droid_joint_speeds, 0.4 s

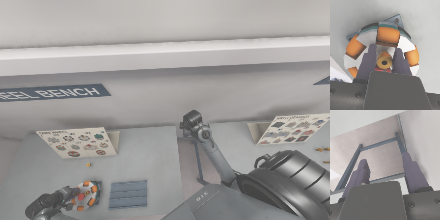R joints -19 1 -4 133 0 -114 -52, 301 -230 1117, 0 0 -100, 83 -56 0, 56. L joints 4 7 52 81 -38 -88 17, 335 553 963, 1 0 -100, 51 -86 0, 29. Torso joints 697. Base. Camera 213 -30 1808, 36 -21 -91, -50 -87 0

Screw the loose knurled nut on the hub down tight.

[0.01, 0.00, 0.00, 0.00, 0.00, 0.00, 0.00, 0.40, -0.04, -0.07, -0.02, 0.10, 0.00, -0.02, 0.02, 0.69, 0.000, 0.000, 0.000, 0.000]
